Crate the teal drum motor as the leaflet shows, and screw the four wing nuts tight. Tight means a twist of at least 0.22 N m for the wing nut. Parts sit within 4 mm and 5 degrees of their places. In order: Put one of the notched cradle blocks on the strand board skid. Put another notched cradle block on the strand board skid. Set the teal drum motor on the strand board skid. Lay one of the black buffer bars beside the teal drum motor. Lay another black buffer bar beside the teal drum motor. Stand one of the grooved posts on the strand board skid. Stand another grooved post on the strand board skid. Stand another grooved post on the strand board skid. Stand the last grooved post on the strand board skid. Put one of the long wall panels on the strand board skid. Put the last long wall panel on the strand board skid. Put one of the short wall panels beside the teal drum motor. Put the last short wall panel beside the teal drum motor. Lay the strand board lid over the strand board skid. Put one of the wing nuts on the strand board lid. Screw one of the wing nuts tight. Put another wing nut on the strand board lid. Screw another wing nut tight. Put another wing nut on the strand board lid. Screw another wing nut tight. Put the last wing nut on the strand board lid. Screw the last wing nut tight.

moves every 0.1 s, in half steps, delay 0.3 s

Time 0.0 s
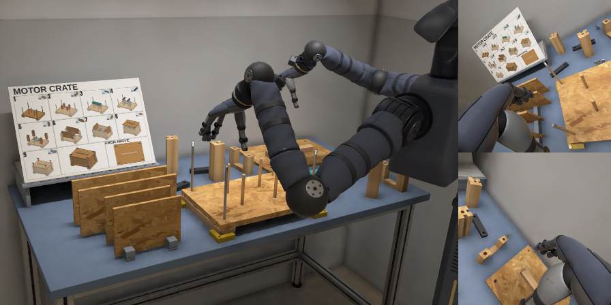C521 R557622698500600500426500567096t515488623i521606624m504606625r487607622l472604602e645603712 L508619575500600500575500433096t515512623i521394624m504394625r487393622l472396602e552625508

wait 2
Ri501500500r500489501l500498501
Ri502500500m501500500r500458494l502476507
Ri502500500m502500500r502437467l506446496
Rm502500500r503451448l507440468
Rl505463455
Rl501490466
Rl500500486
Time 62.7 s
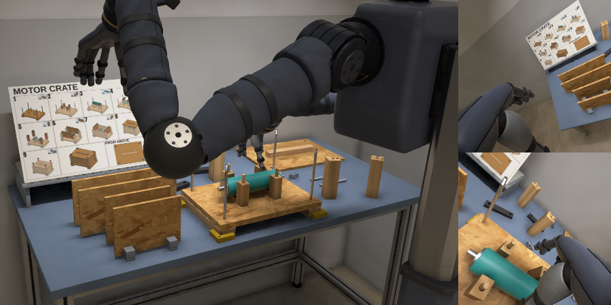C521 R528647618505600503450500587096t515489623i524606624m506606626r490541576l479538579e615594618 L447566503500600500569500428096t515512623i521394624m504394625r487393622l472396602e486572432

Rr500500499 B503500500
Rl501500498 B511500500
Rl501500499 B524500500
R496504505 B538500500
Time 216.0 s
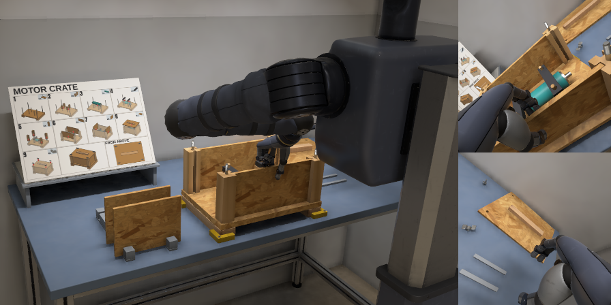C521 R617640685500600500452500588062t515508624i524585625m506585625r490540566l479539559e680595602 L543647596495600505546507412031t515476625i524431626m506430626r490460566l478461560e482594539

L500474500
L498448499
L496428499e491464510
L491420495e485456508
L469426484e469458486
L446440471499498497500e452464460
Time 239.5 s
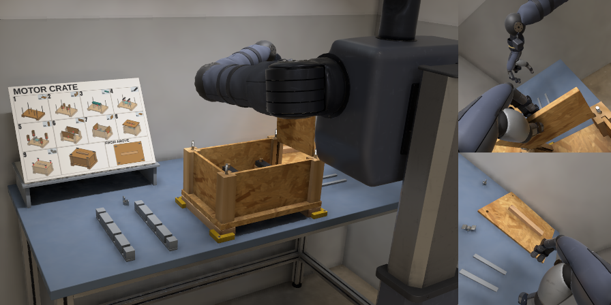C521 R617640685500600500452500588062t515508624i524585625m506585625r490540566l479539559e680595602 L561614638509600500415508448005t514463625i521444626m504443627r490460566l478461560e497576558

hold
L503514497501500504500
L506532495500500506500
L505546497501500504500
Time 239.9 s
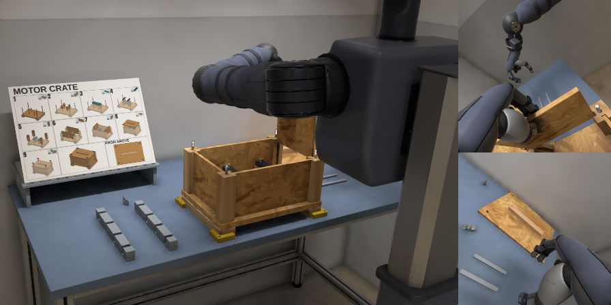C521 R617640685500600500452500588062t515508624i524585625m506585625r490540566l479539559e680595602 L561615637508600502415508448005t514463625i521444626m504443627r490460566l478461560e496576558

L502554501
L502558501499500502500
L502560501e511522499
L500560500
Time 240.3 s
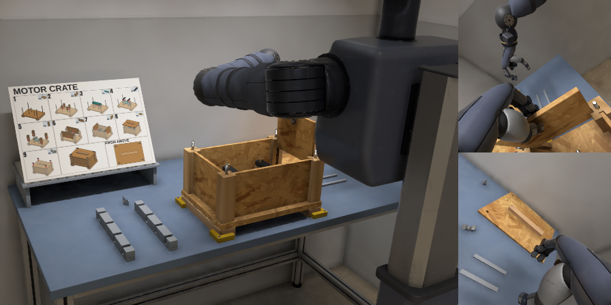C521 R617640685500600500452500588062t515508624i524585625m506585625r490540566l479539559e680595602 L562623637505600503415506448005t514463625i521444626m504443627r490460566l478461560e498580557

L500560500
L500560500499500502500
L500554500
L501542498
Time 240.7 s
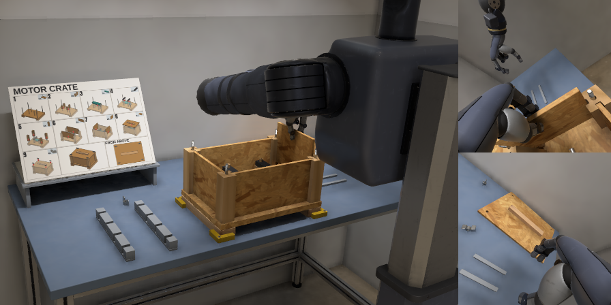C521 R617640685500600500453500588062t515508624i524585625m506585625r490540566l479539559e680595602 L562636637504600502415505448005t514463625i521444626m504443627r490460566l478461560e500586557

L501528498
L500514500
hold
hold
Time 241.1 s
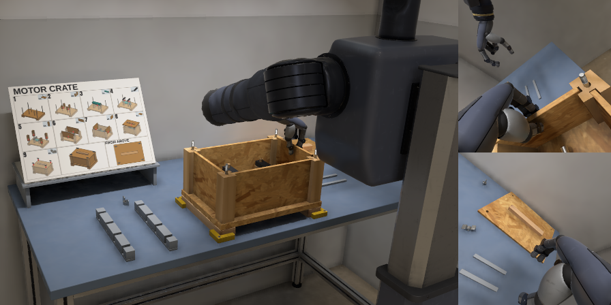C521 R617640685500600500452500588062t515508624i524585625m506585625r490540566l479539559e680595602 L562647637504600502415504448005t514463625i521444626m504443627r490460566l478461560e503591556

hold
Ri500501500
Rt500496501i499506501m500503501r500499505l500500501
Rt500488501i498510501m499510501r499501525l501498514
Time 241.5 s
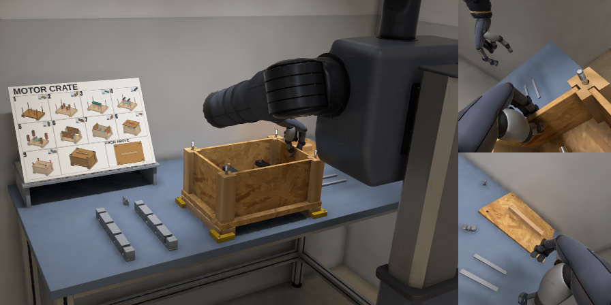C521 R617639684500600500452500588062t515508624i524585625m506585625r490540566l479539559e680595602 L562648637504600502415504448005t514463625i521444626m504443627r490460566l478461560e503591556

Rt500483499i498516499m498517500r497527550l499510538
Rt500485498i498514498m498517499r496554549l494542546
Rr498563526l492562527
Rr500534506l494552503
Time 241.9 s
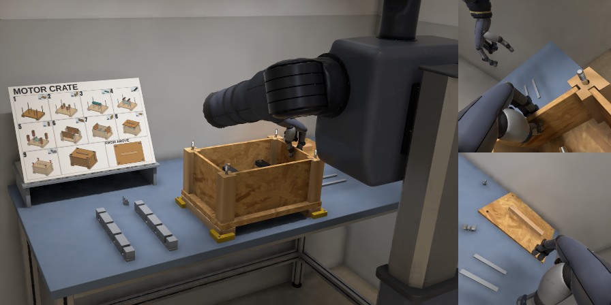C521 R617640684500600500452500588085t515496625i522597626m505596626r489543596l480537578e680595602 L562648637504600502415504448005t514463625i521444626m504443627r490460566l478461560e503591556

Rr501517498l499523495
Rr500507498l501507497
Rl500504498 Lt499499499i500503499m500502499
Lt499500500i500501500m500501500
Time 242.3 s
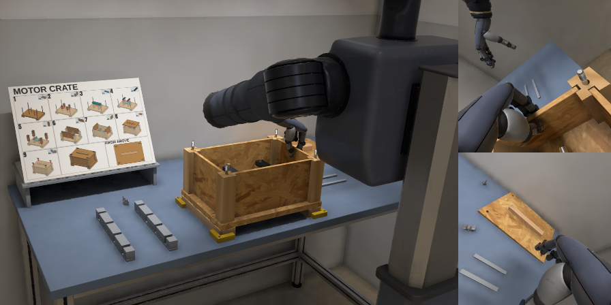C521 R617640684500600500452500588096t515488623i521606624m504606625r487601623l472600604e680595602 L562648637504600502415504448005t514463625i521444626m504443627r490460566l478461560e503591556

Rr500501500 Lt500501500i500498500m500498500
Lt501502500i499497500m500497500
Lt501503500i499496500m499496500
Lt501507499i500493499m500493499
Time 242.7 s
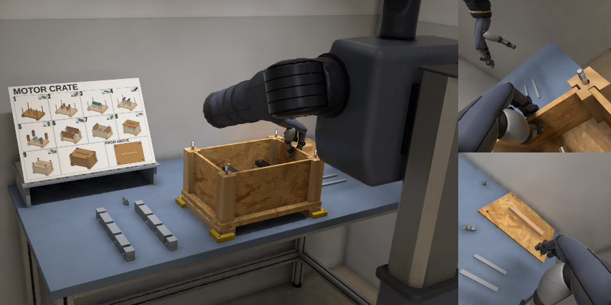C521 R617640685500600500452500588096t515487623i521606624m504606625r487607621l472604602e680595602 L562648637504600502415504448007t513465626i521443627m504443627r490460566l478461560e503591556

Lt501509499i502490499m501491499
Li502492499m502493499
Lt500503500i502496500
Lm501500500
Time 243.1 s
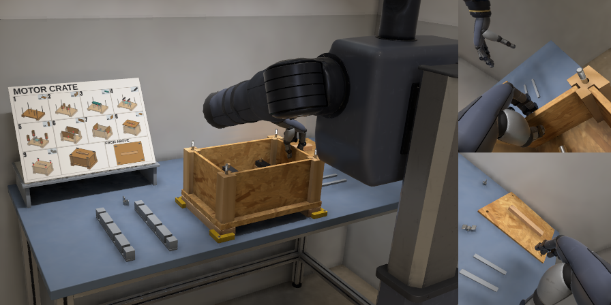C521 R617640684500600500452500588096t515487623i521606624m504606625r487607621l472604602e680595602 L562648637504600502415504448021t514471625i521436626m504435626r490460566l478461560e503591556

Li501500500
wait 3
L500484500
L501458498
L490438491500496500500e469464499
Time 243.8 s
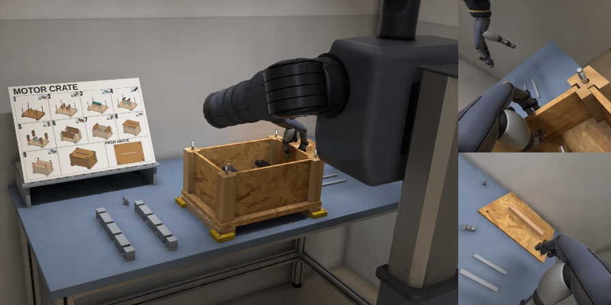C521 R617640685500600500452500588096t515487623i521606624m504606625r487607621l472604602e680595602 L562648637504600502415504448027t515474625i523432625m506432626r490460566l478461560e503591556

L474434475498488499500
L451448456498476499500
L428472434497462501500
L414488421497456501500
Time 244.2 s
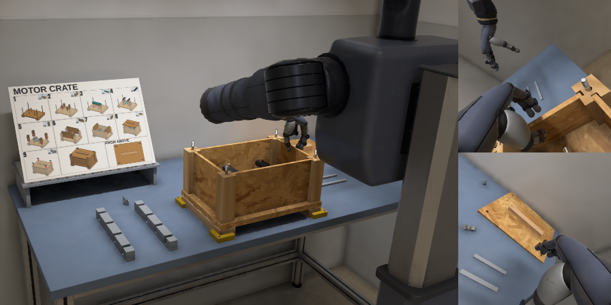C521 R617640685500600500453500588096t515487623i521606624m504606625r487607621l472604602e680595602 L561638636504600502416504446027t515474625i523432625m506432626r490460566l478461560e496585555

L410492418496454499500
L414492419496454499500e421484411
L416492420498454499500
L414492419497454501500
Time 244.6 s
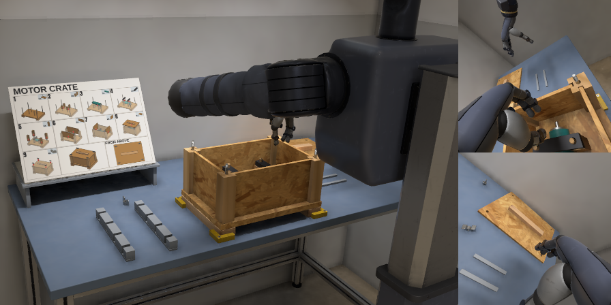C521 R617640685500600500452500588096t515487623i521606624m504606625r487607621l472604602e680595602 L545633622502600502435503424027t515474625i523432625m506432626r490460566l478461560e475582538

L412494418496454501500
L412494418496454501500
L412494418497454501500
L414494419497454501500e474482400
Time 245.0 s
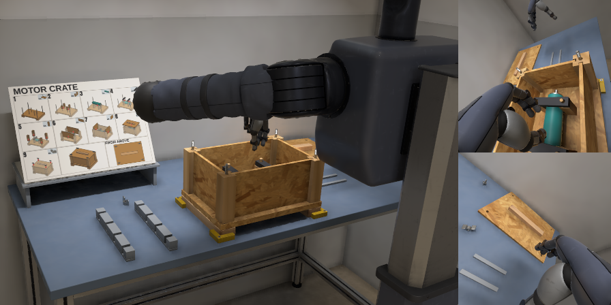C521 R617640685500600500452500588096t515487623i521606624m504606625r487607621l472604602e680595602 L526631604502600502465502406027t515474625i523432625m506432626r490460566l478461560e462580517

L414492421497454501500e481476400
L412494420497454501500e489476400
L412494420497454501500
L414502421497454501500
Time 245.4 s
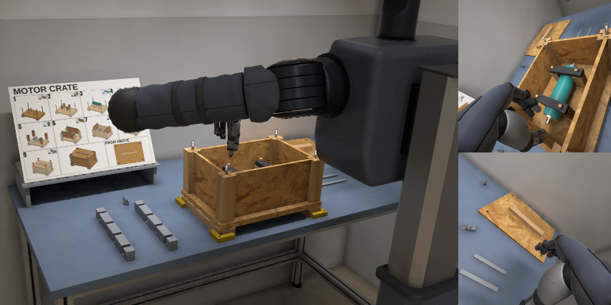C521 R617639684500600500452500588096t515487623i521606624m504606625r487607621l472604602e680595602 L507629586501600501499501400027t515474625i523432625m506432626r490460566l478461560e456576494

L417516424497456501500
L433544438497466501500
L459580462497478501500
L480592483497488501500
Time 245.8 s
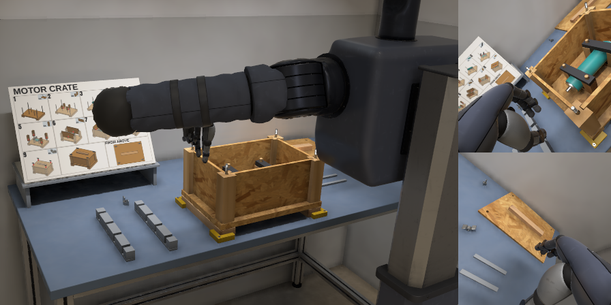C521 R617640684500600500452500588096t515487623i521606624m504606625r487607621l472604602e680595602 L488629569500600501534500406027t515474625i523432625m506432626r490460566l478461560e456571472

L493580496
L498550499500500500500
L501520498
hold
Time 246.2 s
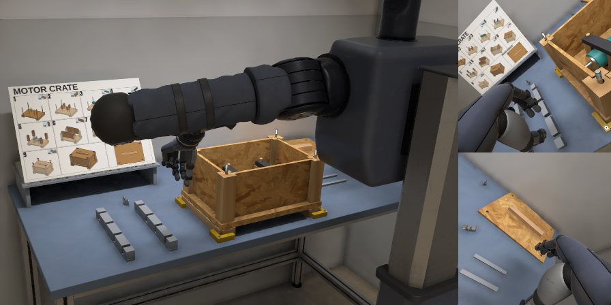C521 R617639684500600500453500588096t515487623i521606624m504606625r487607621l472604602e680595602 L479645561500600499547499412027t515474625i523432625m506432626r490460566l478461560e458575469

hold
hold
B503500500
B513500500
